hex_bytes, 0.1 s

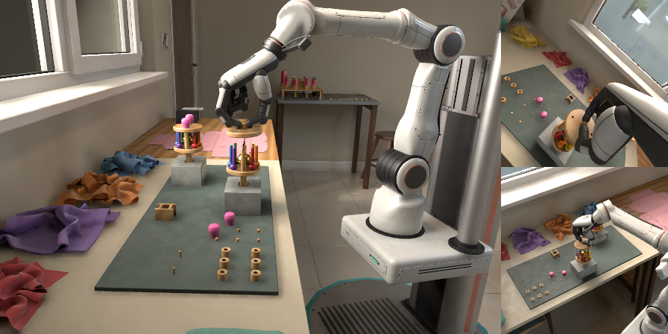R -16 196 935, 1 100 1, -98 1 -19, 0, tips 24 50 154, 26 79 156, 9 64 89, -15 60 80, -31 59 72. Base. Camera 410, 0 30 95, 100 -1 0

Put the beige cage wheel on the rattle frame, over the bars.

800800800800800800FFF800800800800800800800800800800800800800800800800800800
